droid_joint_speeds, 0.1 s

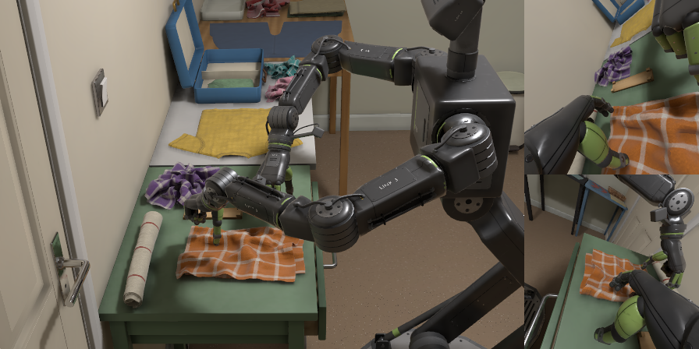R joints 87 41 -105 107 93 -37 -4, 428 -47 854, -12 7 -99, 39 92 2, 80, tips 15 -1 124, 24 94 125, 7 94 125, -10 40 66, -21 39 60. L joints 72 27 -78 70 85 -48 -24, 610 60 850, 10 -3 -99, -50 86 -7, 80, tips 15 1 124, 23 -94 125, 6 -94 126, -10 -40 66, -22 -39 60. Torso joints 385. Base. Camera 398 1498 1828, 4 -87 -50, -100 -3 -3

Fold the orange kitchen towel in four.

[0.27, -0.04, -0.34, 0.09, -0.75, 0.27, 1.34, 0.16, 0.000, 0.000, 0.000, 0.000, 0.000, 0.000, 0.000, 0.000, 0.000, 0.000, 0.000, 0.000, 0.000, 0.000, 0.000, 0.12, 0.42, -0.35, 0.56, -0.33, 0.28, 1.13, 0.18, 0.000, 0.000, 0.000, 0.000, 0.000, 0.000, 0.000, 0.000, 0.000, 0.000, 0.000, 0.000, 0.000, 0.000, 0.000, -0.003, 0.000, 0.000, 0.00]
